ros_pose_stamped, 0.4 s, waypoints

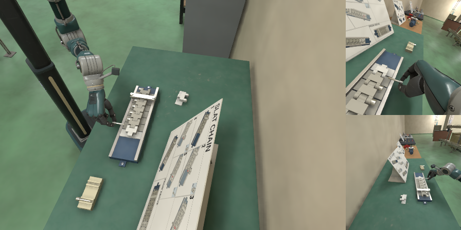R -17 -578 947, 21 -29 -93, -80 -59 0, 1, tips 15 36 124, 16 59 125, 7 45 65, -10 41 58, -22 41 52. Base. Camera -145 -1059 1611, 40 43 -81, 75 -66 2
pose: {position: {x: -0.0175, y: -0.5780, z: 0.9466}, orientation: {x: 0.878, y: -0.443, z: 0.162, w: 0.084}}
gripper: {position: 0.0008}
thumb: {thumb_x: 0.0150, thumb_y: 0.0361, thumb_z: 0.1241}
index: {index_x: 0.0157, index_y: 0.0589, index_z: 0.1249}
middle: {middle_x: 0.0066, middle_y: 0.0449, middle_z: 0.0646}
ring: {ring_x: -0.0098, ring_y: 0.0414, ring_z: 0.0579}
little: {little_x: -0.0217, little_y: 0.0409, little_z: 0.0522}
base: {forward: 0.0000, left: 0.0000, turn_left: 0.000}

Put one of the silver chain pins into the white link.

pose: {position: {x: -0.0176, y: -0.5789, z: 0.9436}, orientation: {x: 0.878, y: -0.443, z: 0.162, w: 0.084}}
gripper: {position: 0.0002}
thumb: {thumb_x: 0.0159, thumb_y: 0.0431, thumb_z: 0.1217}
index: {index_x: 0.0163, index_y: 0.0531, index_z: 0.1230}
middle: {middle_x: 0.0066, middle_y: 0.0450, middle_z: 0.0646}
ring: {ring_x: -0.0098, ring_y: 0.0415, ring_z: 0.0578}
little: {little_x: -0.0211, little_y: 0.0401, little_z: 0.0527}
